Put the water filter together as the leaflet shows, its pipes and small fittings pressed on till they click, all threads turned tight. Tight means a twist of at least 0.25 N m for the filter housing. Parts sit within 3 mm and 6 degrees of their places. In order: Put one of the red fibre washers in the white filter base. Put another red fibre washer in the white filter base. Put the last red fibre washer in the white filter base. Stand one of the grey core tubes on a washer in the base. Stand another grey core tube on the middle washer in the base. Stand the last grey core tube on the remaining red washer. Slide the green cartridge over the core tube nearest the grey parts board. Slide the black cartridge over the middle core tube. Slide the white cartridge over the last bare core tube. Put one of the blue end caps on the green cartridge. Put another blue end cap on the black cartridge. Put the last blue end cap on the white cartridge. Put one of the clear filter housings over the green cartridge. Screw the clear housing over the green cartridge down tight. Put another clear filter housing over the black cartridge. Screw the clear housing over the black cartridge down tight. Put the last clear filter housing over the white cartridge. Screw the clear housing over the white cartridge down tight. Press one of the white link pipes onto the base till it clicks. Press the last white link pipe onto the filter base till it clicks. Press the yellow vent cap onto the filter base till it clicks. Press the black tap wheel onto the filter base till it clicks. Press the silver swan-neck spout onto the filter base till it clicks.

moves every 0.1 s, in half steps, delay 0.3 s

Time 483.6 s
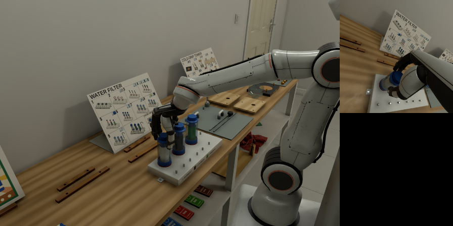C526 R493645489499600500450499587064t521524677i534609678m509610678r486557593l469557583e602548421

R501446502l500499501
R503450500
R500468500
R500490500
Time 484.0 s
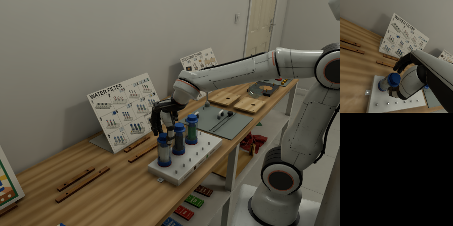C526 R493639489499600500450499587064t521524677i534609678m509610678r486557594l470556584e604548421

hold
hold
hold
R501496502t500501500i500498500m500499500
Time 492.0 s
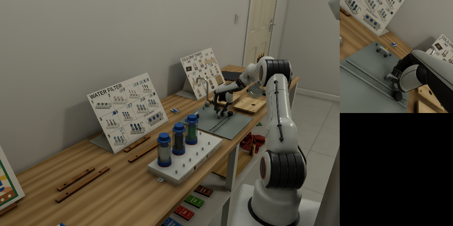C526 R572670609494600503417493555006t521554676i533582677m509581678r486557585l470558577e596578495

R499424498
R499420498r500502498
R500424500
R502434499
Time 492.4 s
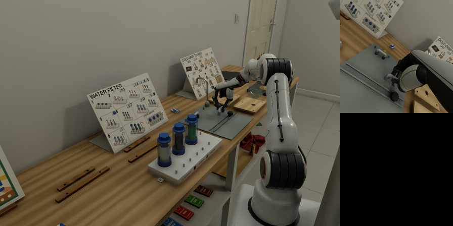C526 R573662609494600504417493555006t521554676i533582677m509581678r486558581l469559574e596576494

R500444497r499502499
R499468498
hold
hold
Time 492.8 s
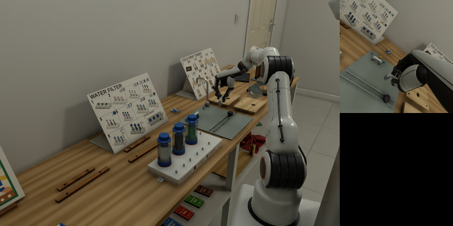C526 R573646609494600504417493555006t521554676i533582677m509581678r486559580l469559572e595573491

hold
hold
R500498497 B499496500
B497490500
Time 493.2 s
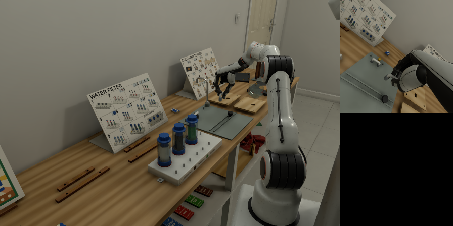C526 R573642609494600503417493555006t521554676i533582677m509581678r485561579l469559572e595573491

B494483500
B492475500
B490468500
B488461500
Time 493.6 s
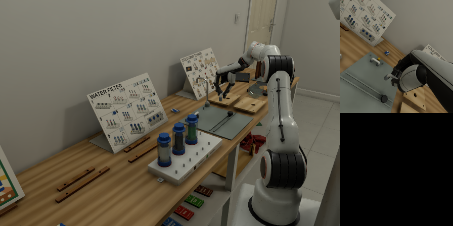C526 R574642611494600503417493555006t521554676i533582677m509581678r485561579l469559572e597573492

B486456500
B485451500
B484447499
B482442499
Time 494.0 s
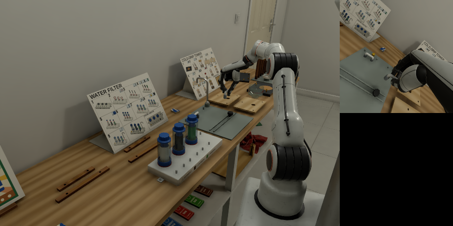C526 R583642621494600503417493555006t521554676i533582677m509581678r485561579l469559572e606573503

B480439500
Rt503534486 B479436500
B479434499
B479433499
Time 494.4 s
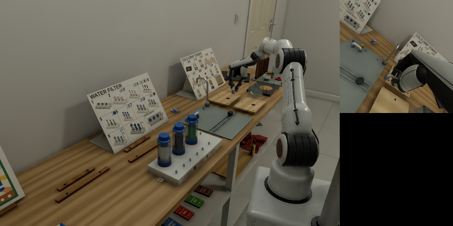C526 R599642640494600503417493555006t521554676i533582677m509581678r485561579l469559572e622573522

B479433500
B479433500
B479434500
B480436500
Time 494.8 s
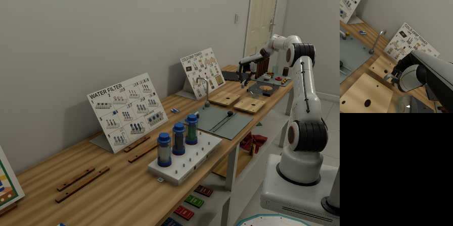C526 R619642663494600503417493556006t521554676i533582677m509581678r485561579l469559572e642573545

B481438500
B482443499
B483447499
B485451500
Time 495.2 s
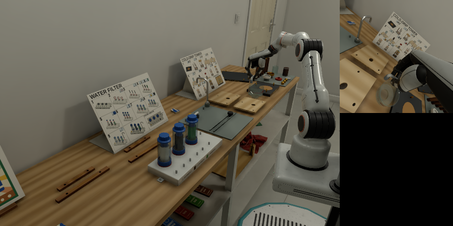C526 R641642689494600503417493555006t521554676i533582677m509581678r485561579l469559572e666573573

B487457500
B489464500
R498496497502500499500 B490470500
B492476500
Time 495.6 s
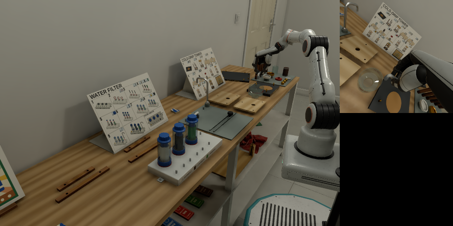C526 R657642707494600503417493556006t521554676i533582677m509581678r485561579l469559572e681573590

B495482500
B497490500
hold
hold
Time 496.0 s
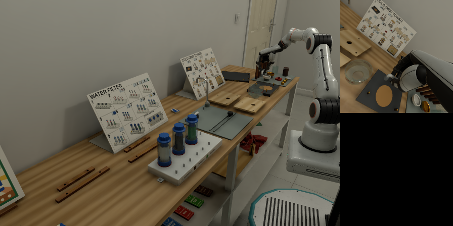C526 R665642716494600504417493556006t521554676i533582677m509581678r485561579l469559572e687572597

hold
R502500499
R502500499
hold
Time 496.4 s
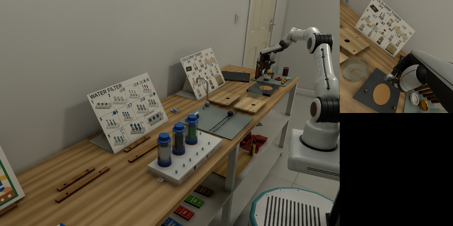C526 R666642718494600504417493556006t521554676i533582677m509581678r485561579l469559572e689572599

hold
R495480491
R487464480
R470462455
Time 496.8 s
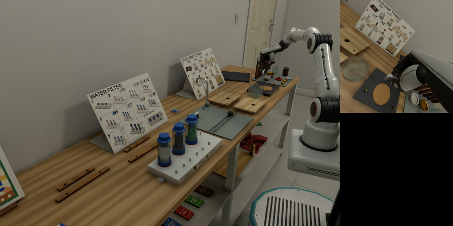C526 R667642718494600504417493556006t521554676i533582677m509581678r485561579l469559572e689573599

R455476431
R440484410
R431488394
R427490387
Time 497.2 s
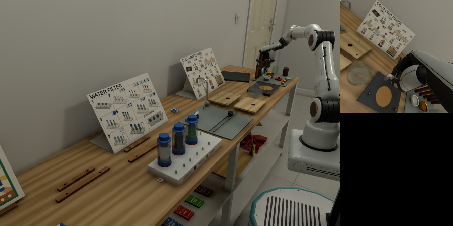C526 R662636711494600504417493556006t521554676i533582677m509581678r485561579l469559572e687568594

R426492388
R426492391497502500500
R426492388
R427492389498500501500
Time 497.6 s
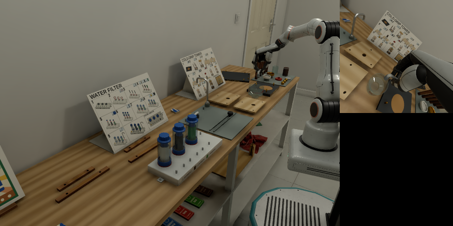C526 R648635688495600505417493556006t521554676i533582677m509581678r485561579l469559572e682554573

R426492388
R428490391
R424492389
R424492389
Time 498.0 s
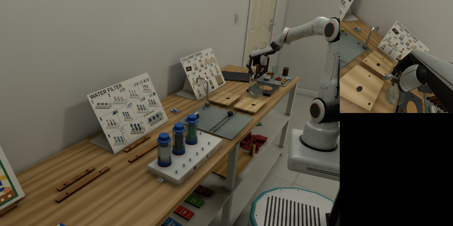C526 R630633661495600505418493557006t521554676i533582677m509581678r485561579l469559572e680547545

R426492388498500501500
R426492388
R424492389
R424492389
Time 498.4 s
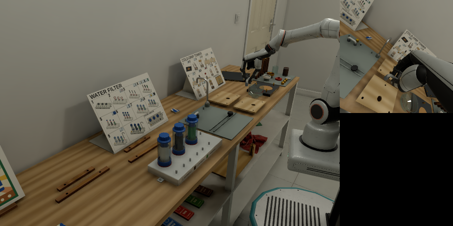C526 R616632640495600505418493557006t521554676i533582677m509581678r485561579l469559572e683547530

R424492389497500502500
R425492386
R426492388
R426494391
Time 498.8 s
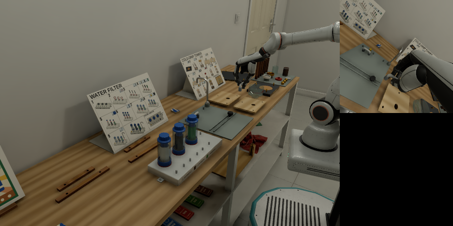C526 R601631615495600505419493558006t521554676i533582677m509581678r485561579l469559572e694550518

R428494394
R426494391496502501500
R426496391t503533486i497483493m499482490
R424496389
